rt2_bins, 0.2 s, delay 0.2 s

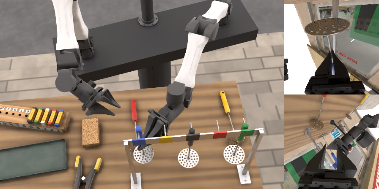R 440 -246 167, 68 61 -41, -30 73 61, 32. L 603 -197 166, 58 -79 20, 81 58 -7, 4. Camera 1116 -246 1228, -55 8 -83, 26 96 -8

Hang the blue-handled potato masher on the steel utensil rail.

0 128 128 128 128 128 128 146 128 128 129 128 128 127 255
